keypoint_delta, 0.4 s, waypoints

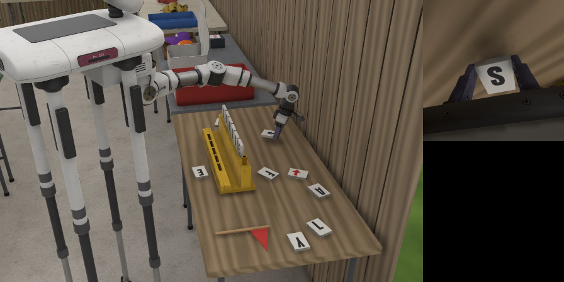R 296 1069 1881, -22 97 9, -40 0 -92, 55. Base. Camera 1120, -1 51 86, 100 2 0

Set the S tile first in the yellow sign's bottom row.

R500500499496499492504500510 B472441502
